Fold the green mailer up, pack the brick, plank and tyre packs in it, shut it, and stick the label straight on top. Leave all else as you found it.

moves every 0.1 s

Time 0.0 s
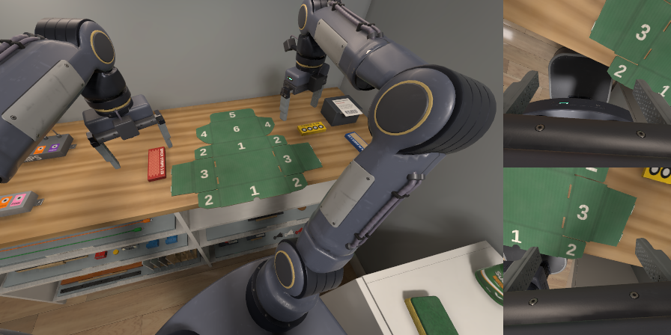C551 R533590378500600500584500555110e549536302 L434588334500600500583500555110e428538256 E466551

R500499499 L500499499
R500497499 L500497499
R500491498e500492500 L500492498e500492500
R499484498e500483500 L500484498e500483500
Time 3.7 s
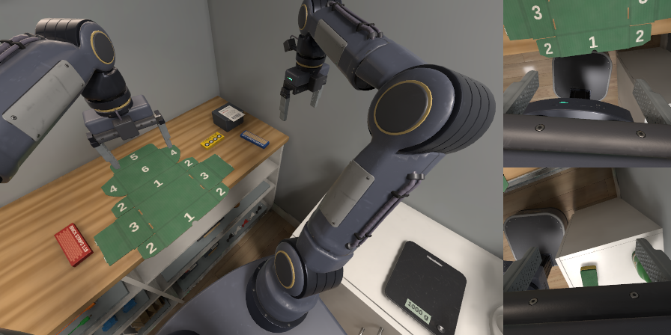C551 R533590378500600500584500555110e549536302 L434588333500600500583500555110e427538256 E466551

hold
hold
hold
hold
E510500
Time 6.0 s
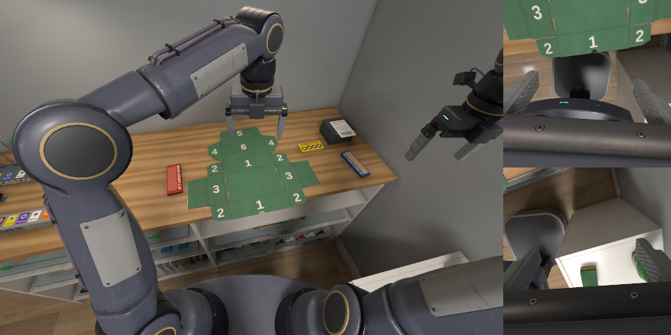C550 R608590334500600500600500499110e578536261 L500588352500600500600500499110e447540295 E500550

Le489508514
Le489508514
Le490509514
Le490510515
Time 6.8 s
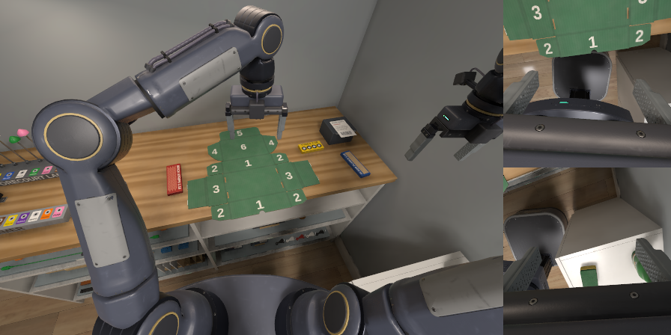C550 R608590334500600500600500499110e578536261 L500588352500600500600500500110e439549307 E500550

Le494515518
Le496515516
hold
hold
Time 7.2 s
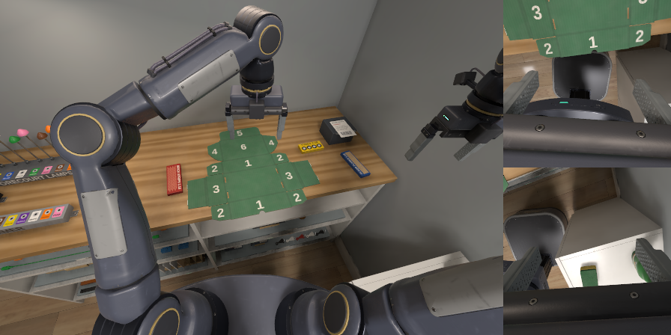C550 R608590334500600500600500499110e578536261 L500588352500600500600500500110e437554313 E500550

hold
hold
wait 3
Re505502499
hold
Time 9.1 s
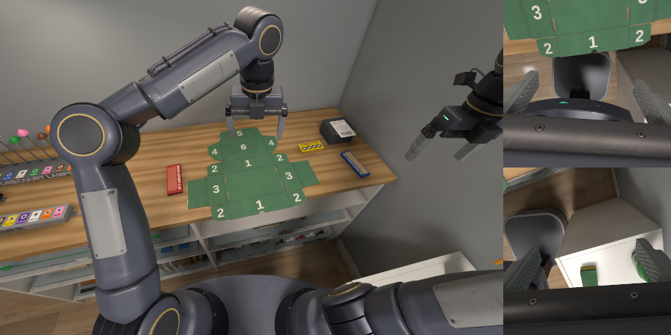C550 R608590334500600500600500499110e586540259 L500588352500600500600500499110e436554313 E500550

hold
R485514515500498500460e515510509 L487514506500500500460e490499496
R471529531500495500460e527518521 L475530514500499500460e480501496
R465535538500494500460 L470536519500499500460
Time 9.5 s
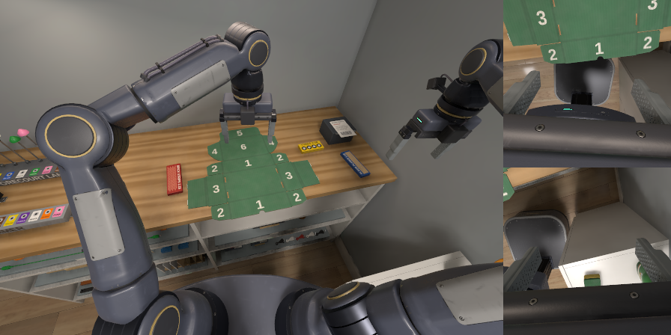C550 R600598343500600499600500504110e592544263 L494596356500600500600500500099e432554312 E500550

R465534538501494499500 L471536518500499500460
R466534537501495499460 L471535516500499500460
R466532535501495500460 L472534516500499500460
R466533536501494500460 L471535517501499500460e481513505
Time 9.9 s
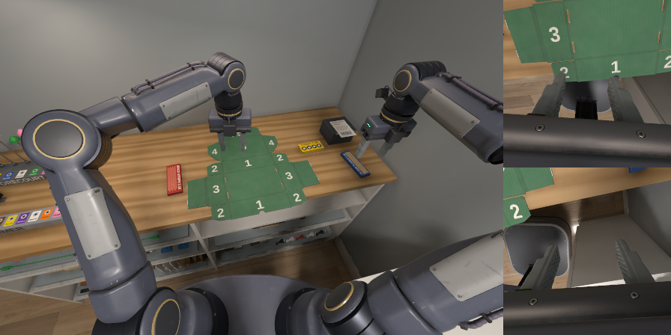C550 R586613359501600500599500512057e599553280 L482612364499600500600501502042e423557313 E500550

R466534538501494500460 L471536517501499500460
R466534537500494500460 L471535517500499500466
R466534536500494500464e493529547 L471534517
R467534536501495500500e489530545 L471534517500499501500
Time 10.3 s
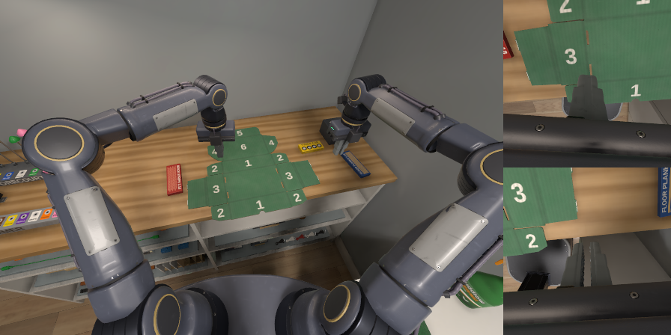C550 R571629376501600499598499521000e598564300 L469628371499600499600501503000e416563315 E500550

R468533536501495500500e484530543 L472534516
R467533536501494500500 L472535516
R466534537501494500500 L472535517501499500500
R466534537501495499500 L472535517e489522509
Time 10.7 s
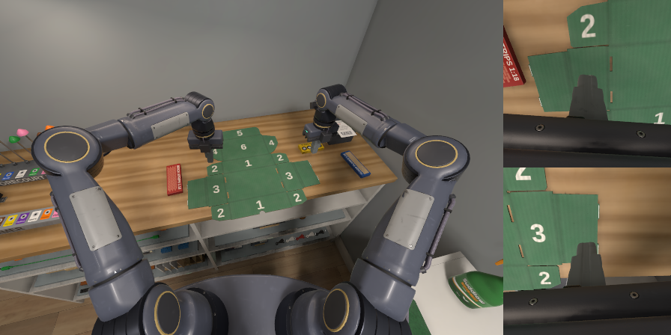C550 R557644392501600500596499529000e589577318 L457643379499600500600501504000e411570317 E500550

R467534537501495499500 L471535517
R468533537501494500500 L472535517500499500500
R469532535501494500500 L474533516
R481520520 L484520509
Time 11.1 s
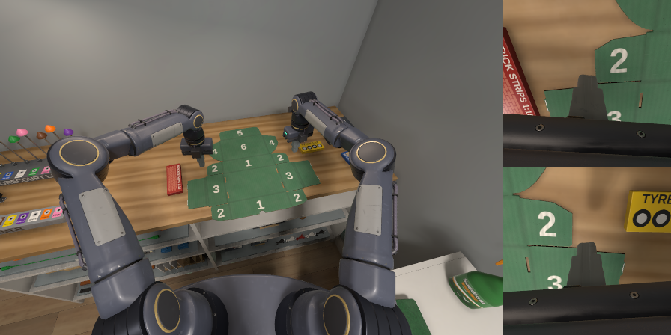C550 R543658407502600500593498536000e571592332 L446658386499600499600501505000e408579321 E500550

R495506506 L494505502
hold
R502498499
hold
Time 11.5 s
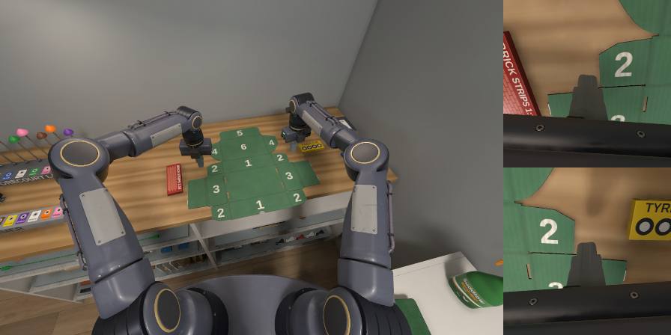C550 R543658408502600501593498536000e569593333 L446658387499600500600501505000e407580321 E500550

hold
R500498498
R501498498 L501499498
hold
hold
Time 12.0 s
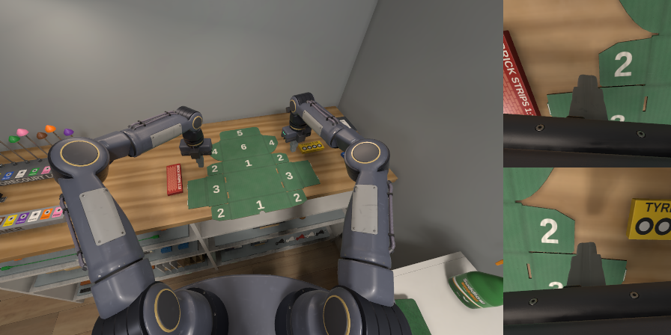C550 R543658408502600501593498536000e569593333 L446658386499600500600501505000e407580321 E500550

hold
R500513499 L501513500
R500527499 L501526500e500516508
R500527499 L501525499e499516507
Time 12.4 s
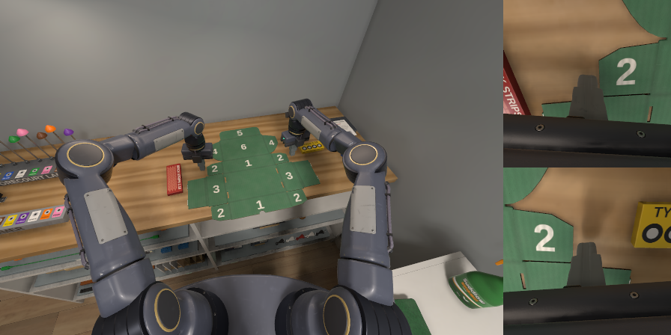C550 R543665408502600500593498536000e569596334 L446666387499600499600501505000e407583322 E500550

R500517499 L501517499
R500510498 L501510499
R499505499 L501505499
R498504498 L503505500
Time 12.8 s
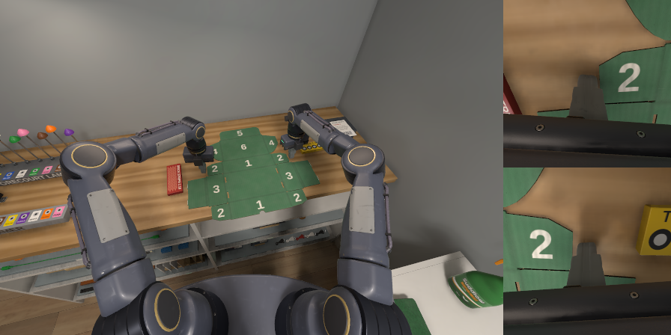C550 R543669408502600501593498536000e569598335 L446668387499600500600501505000e407586324 E500550

R496504498 L504505500
R494504497 L507505500
R492504497 L508505501
R491504497 L509505501
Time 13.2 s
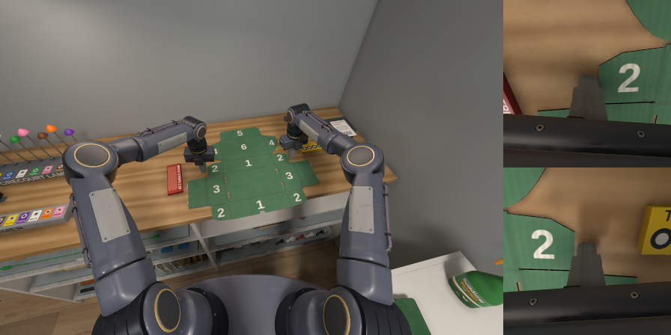C550 R543668408503600501593497536000e569598335 L447668387497600500600503506000e408586325 E500550

R493504498500499502500 L509504501501500499500
R494501498504499503500e513499496 L508501500505500499500
R495498498509499505500 L507498500510501499500
R495494498513500507500 L505495500515501500500
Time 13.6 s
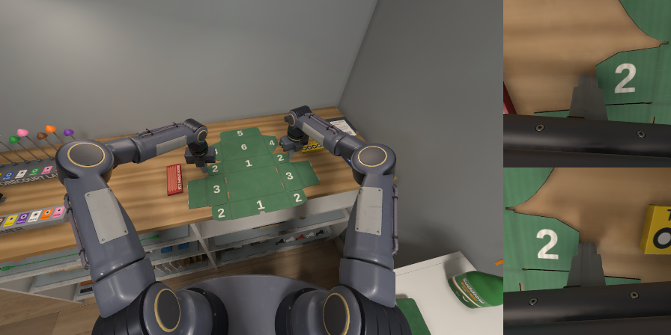C550 R542668408499599510593497536000e574596333 L448668387497600509600503506000e407583323 E500550

R495491498516500507500 L505491500518500500500
R493488498517501507500 L507488500518499500500e494482486
R491487497515503507500 L508487500516496500500
R489486495510508505500 L510486500511491500500
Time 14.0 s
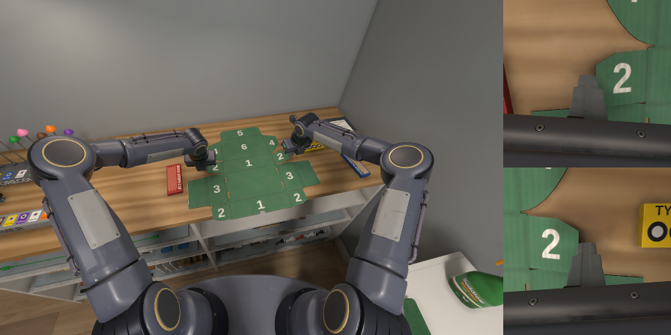C550 R541664407493594532595497531000e586589325 L449664388493594532599503512000e405575317 E500550

R486485494505512503500 L514484500506488499500
R484483494501510503500 L516483500503490498500
R482483493499506504500 L518483500501495497500
R479485493 L522484501500498497500
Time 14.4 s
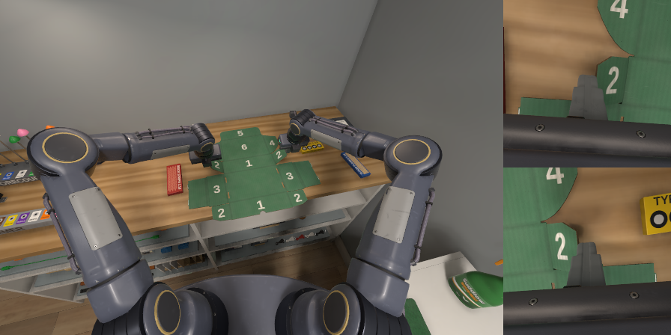C550 R536656406494593536598499517000e584582323 L454657388490593535597501525000e410570316 E500550

R475488493e491497503 L525487503
R472492492500498502500e490500505 L528492504500501498500
R473495493500498502500e491501505 L527495505501502498500
R473500493499498504500 L526500505501503496500
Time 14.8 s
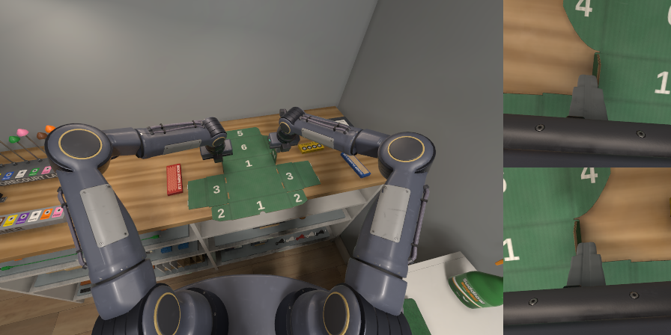C550 R525654403491593535598502520000e580581324 L465654390493593535597498523000e415570319 E500550

R475506494499498506500 L524506505502502494500
R478511495498498508500 L522511504502501492500e500514508
R483515495498499509500 L517515503502501491500
R487518496498500509500 L513519502502500491500
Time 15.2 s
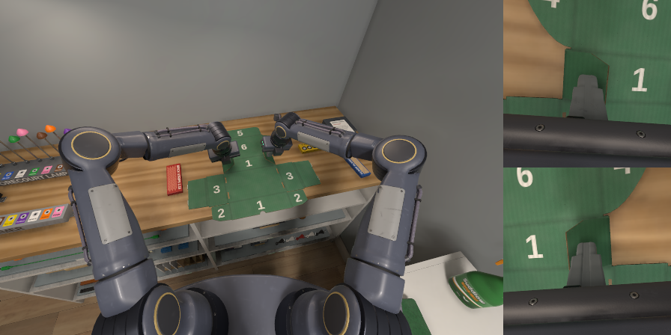C550 R516659401479592532597514521000e580584327 L474659392505592538597486521000e416575322 E500550

R491520497499500507500 L509519501502500492500
R497519498499500506500 L504519500502500493500
R499517498499500506500 L501517499502500494500
R500510499499500504500 L500510498
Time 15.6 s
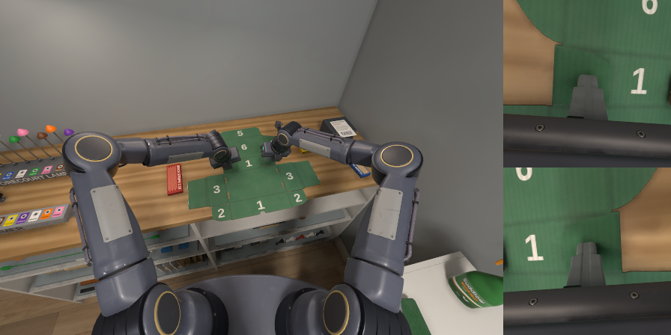C550 R514666401471590531595524521000e582590328 L476665393514590541595476521000e413579324 E500550

R502503500 L498503498499500500500
R511486501499500494500 L489487496496500505500
R523467501499500487500e494478495 L478468491493501511500e499484490
R531458493498498485500 L474458481492502512500e496478485
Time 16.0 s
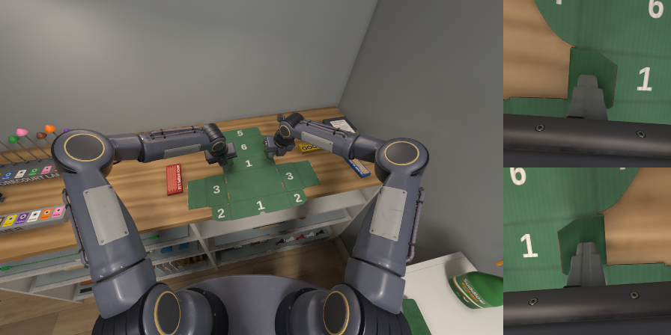C550 R520657401481594529597513521000e582586326 L470657390505594535597487521000e413575321 E500550

R536465483496497486500 L474465469491503511500e493477482
R537481472494496490500 L478481458490504507500e488481479
R537495463493495493500 L482494450490505504500e485485478
R537504458492495494500 L484503446490505502500e484487478
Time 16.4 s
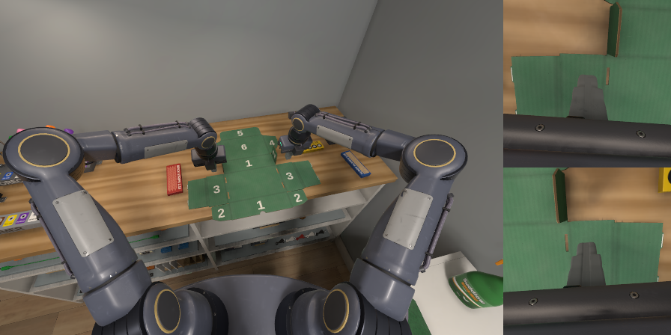C550 R536650388493598520596502527000e588577318 L461651372498598521599498516000e407566312 E500550

R534507456492495495500 L487507446490505501500e486489480
R531511454491495495500 L491511445490505501500e488492483
R527514454491496495500 L495513446490505501500e491495487
R526516453491496495500 L496516445490504500500e492497489
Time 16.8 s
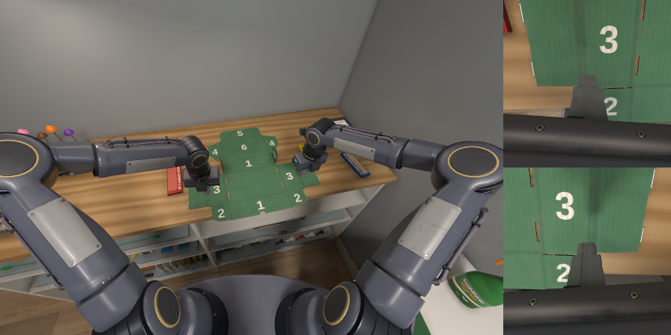C550 R549656369499600507594499533000e597572309 L457656349498600507600501508000e402562304 E500550

R523515455492496496500 L498516449491503500500e493499492
R514509471495498498500 L499509468494502500500e497500496
L499503489
R500500500499500500500
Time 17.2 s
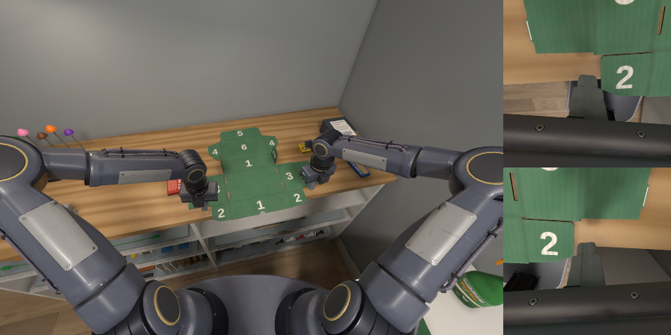C550 R554659359501600501593498536000e601570303 L456659338498600500600502506000e400561301 E500550

hold
R500501499 L501501499
R500511499 L502510498
R500522499500499500500 L503520497
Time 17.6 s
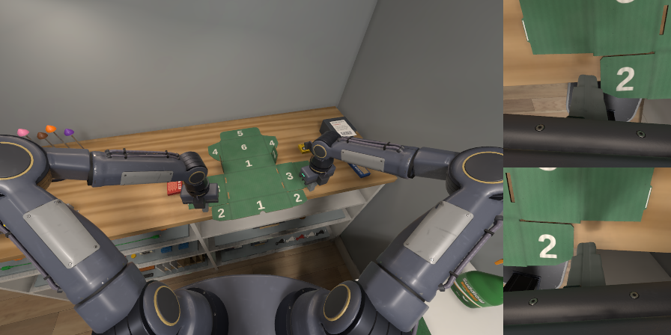C550 R554663359501600500593499536000e601572305 L457663338498600500600502506000e401562303 E500550

R499523499 L503522498
R499517499 L501518499
R499510499 L500511499
R499505499 L501505499
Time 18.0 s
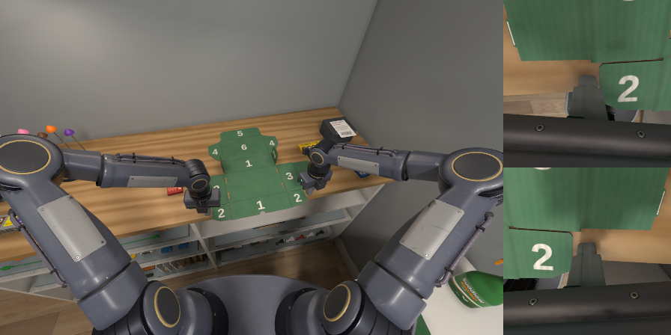C550 R554669360502600501593498537000e601575307 L457669338498600500600502506000e401566307 E500550

R498505499 L502505500
R496505498 L504505500
R493505498 L506505501
R492505497 L508505501
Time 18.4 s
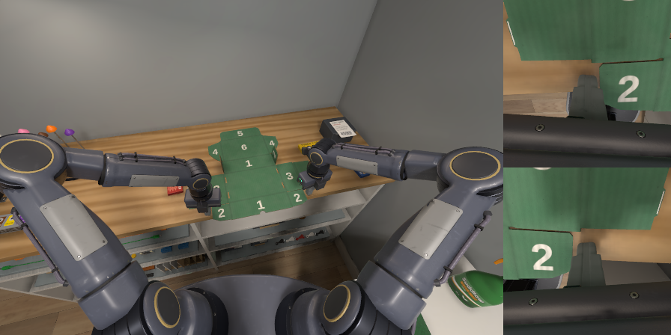C550 R554669360503600501593497537000e600575308 L458668338497600500600503506000e402566308 E500550

R491505497 L509505501
R493504497500500502500 L509504501501500498500
R493502498504499504500 L508502501505500498500
R494499498509499505500 L507498501510500498500e501493495
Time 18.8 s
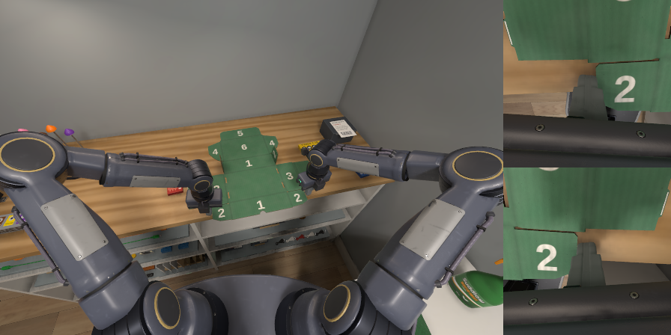C550 R553668359501600505593497537000e600574307 L459668338496600504600503506000e403565308 E500550

R495495498513500507500e512492480 L505495501515500499500e503487491
R495492498516500508500e513489476 L505492501518500500500e507483488
R494489497517501508500e508485475 L506488500519499500500e510482489
R492487497515504507500e503483479 L508487500517497500500
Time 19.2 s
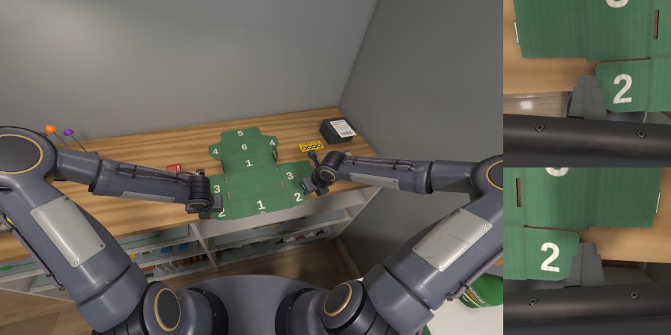C550 R552665359493596528594497534000e604569297 L459665338494596528600503509000e406559303 E500550

R489486496510508505500e496484488 L510486501511492500500
R486485495505512503500e490485495 L513485501506488499500
R484484494502510503500 L516483501503490497500
R482484493500505504500 L517483501502494496500
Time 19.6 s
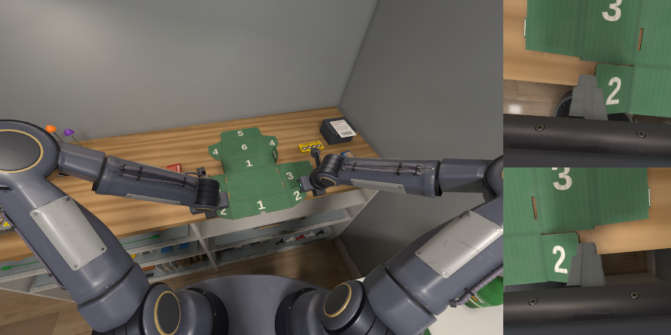C550 R549658358495593536598498520000e601561293 L463658338489593534597502524000e411555302 E500550

R478485492499502503500 L521484503
R475488492 L525487504
R473493493500499502500 L526492506500501498500
R473495494500498503500 L527495506501502497500
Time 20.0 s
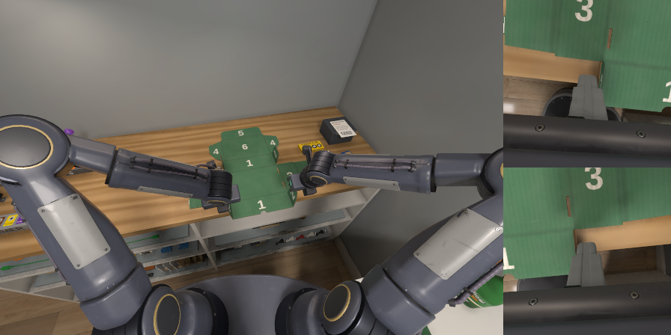C550 R538654355492593535598501519000e597558294 L474654340492593535597499525000e415554305 E500550

R474501493499497504500e498506512 L525501505501502496500
R476506493498498506500e501511513 L524506504502502494500
R479511494498499508500 L521511504502502492500
R482515495498499509500 L517515503502501491500
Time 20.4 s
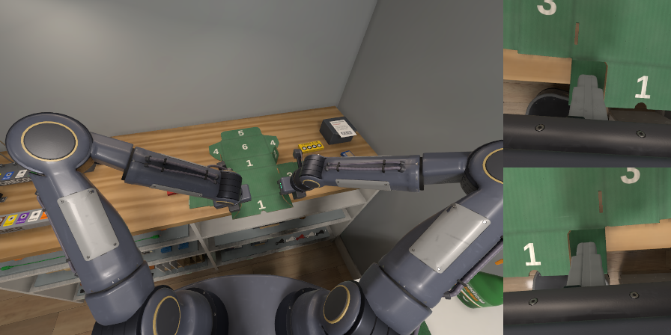C550 R528657353483593533597511522000e596562299 L484657343502593537597489522000e419557310 E500550

R486518496499500508500 L512518502502500492500
R491519497499500507500 L508520502502500493500e498517515
R495519498498500507500 L505520501502500493500
R499517499498500506500 L501517499501500493500
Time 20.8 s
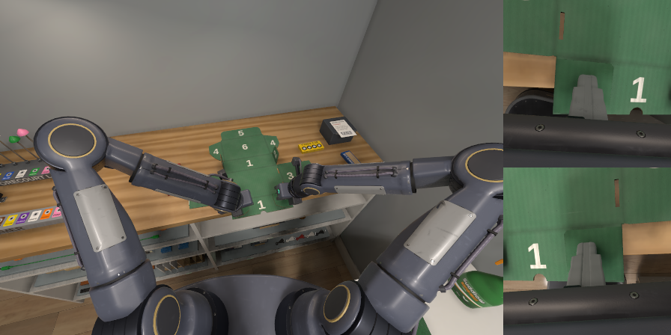C550 R525665352472591530595522521000e599568303 L487665344512591540595478521000e418564316 E500550

R500510499499500504500 L499510498
R502504500500500501500 L498504498500500500500
R509490501504500496500 L491489496501500506500
R518473503508501491510e496475478 L482472494503499511510
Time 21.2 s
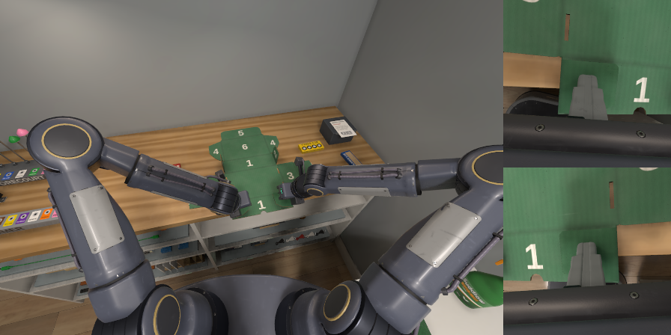C550 R528662352474590534595520522000e600568301 L484662343509590542596481521000e417563315 E500550

R519460502511501490507 L480460493506499513507
R518462501513502491521 L482462492508499514521
R513473498517502494500 L489473492513498513500
R506486494520501497530e501491484 L497486492517498511533
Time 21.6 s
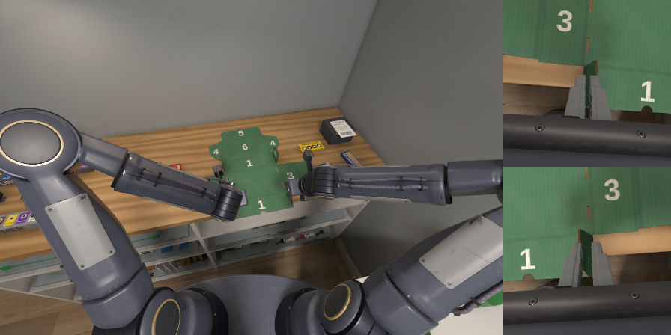C550 R534649353485583553597504522005e596554289 L478649340491583555597496522008e422551305 E500550

R501496490521500500500e520517500 L503495492519499509500
R500499491521501502500e530535512 L505498492519499508500
R498497495515501502500 L504499494513500505500
R498497498507500501500 L501500497506500502500
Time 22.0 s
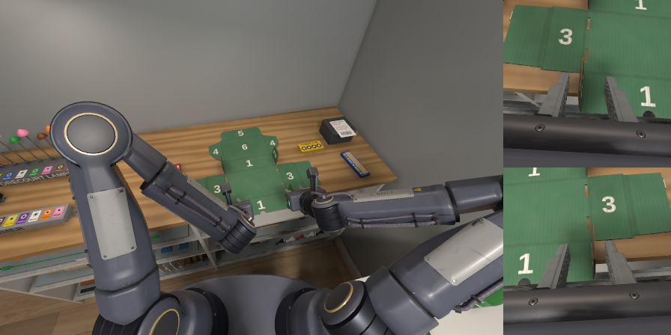C550 R534649350484567572598500522040e604563290 L480648337484567572598500522041e436553312 E500550

hold
hold
L500499499
hold
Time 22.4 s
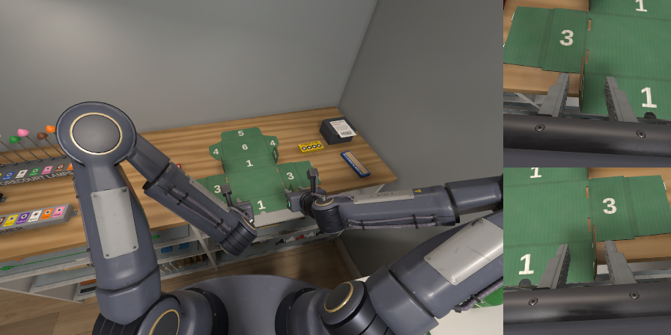C550 R534649350484567573598500522040e605564291 L480648337484567573598500522041e438553313 E500550

hold
hold
R499499499
L499500499
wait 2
R500509504500500500495 L497509504500501500495
R500518509500501500491 L495519510500501500490
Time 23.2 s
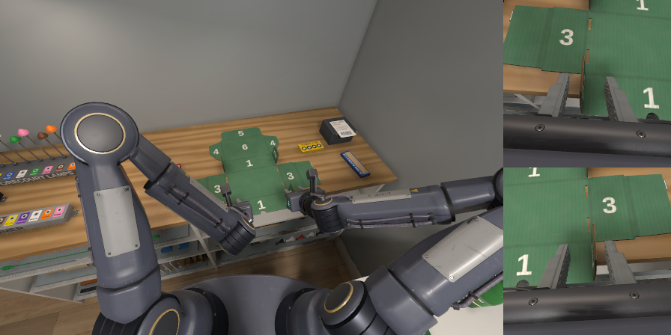C550 R534651351484567573598500522040e606566293 L479651339484567573598500521041e438554314 E500550

R499522512 L495523512
R499522511500501500490 L495522511500501500486
R500522510 L495522511
R500520510500501500474 L495521511500501500474
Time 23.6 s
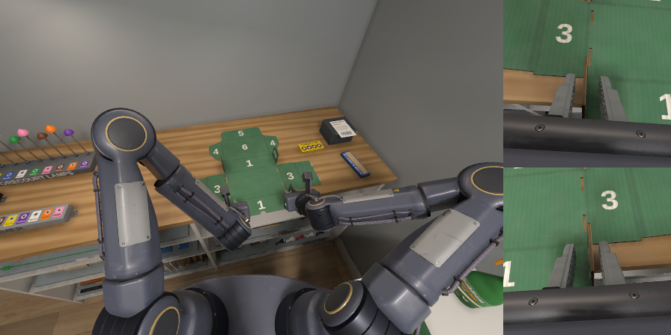C550 R534661356485567573598500521020e608579302 L477661344485567573598500520020e439562321 E500550

R500512506 L497512506
R499503501 L498503501
L498500498
R501500499499500499500 L498500498499500500500
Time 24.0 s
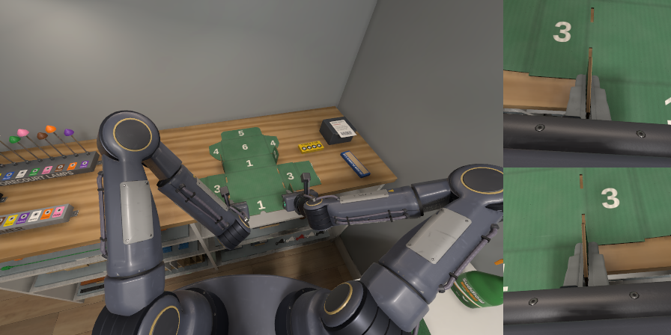C550 R534663357485567573598500520003e608583304 L477663346485567573598500520003e439565323 E500550

R500499500494501498500 L498499500493500499500
R499498500487501496500 L498498501486501498500e473488485
R498497499481502495500 L497497501481501497500
R498497498478503495500 L496497501477502496500
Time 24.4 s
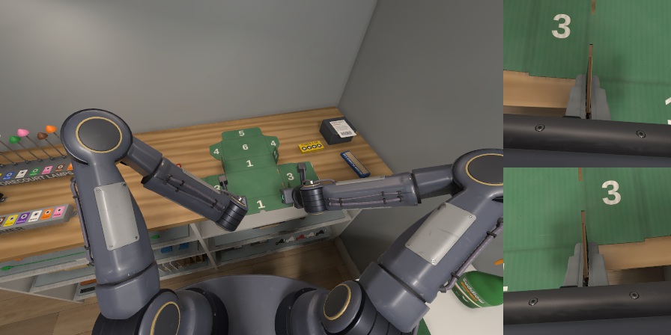C550 R533663357489582557598500519003e602572304 L476663347489582557598501519003e430560318 E500550

R498496497476504496500e480481503 L495496501475503496500
R498496496474504495500e488498510 L495496501474503495500
R498498494471504495500e489509518 L495497501471503495500e472511497
R497499492468505495500e487517526 L495499501468504496500e475523509
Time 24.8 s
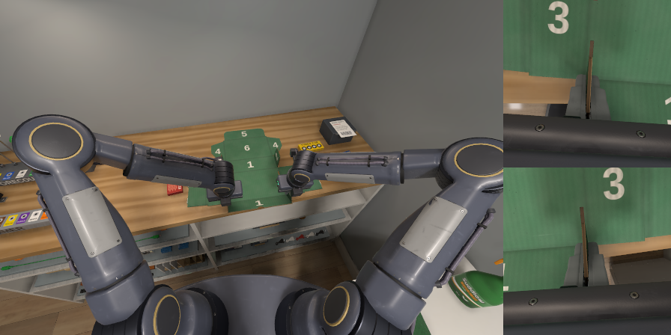C550 R532661356497598521599501513003e595568307 L475661348497598521599500514003e417559312 E500550

R497500491466505495500e484525531 L495500501466505496500e482533519
R497501491466504495500e482529533 L496500501465505496500e491538525
R498503492467504496500e479532533 L497501501466504496500e500541528
R498503493468504498500e478534531 L497502500468504497500
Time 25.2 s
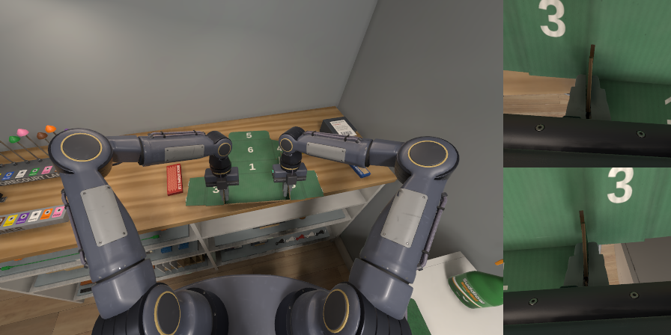C550 R531662353502596471600500507003e588580320 L473662349502596472600500507003e413574321 E500550

R499504494470503498500e478534527 L498503500470503498500
R499505496473502498500e477534524 L499503501473502499500
R499505498476502499500 L499504501476502499500
R500505499480502499535 L500503501480501499535
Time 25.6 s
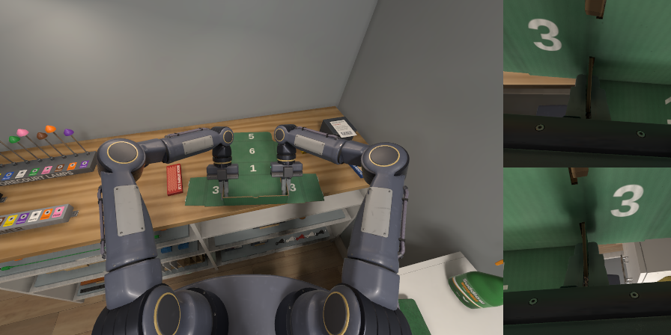C550 R530664352502578437600500503003e578593330 L472664350502578438600500503003e420590331 E500550

R500503499488501499500e484516510 L500502500487500499500
R500501498495500500500
R500500498
hold
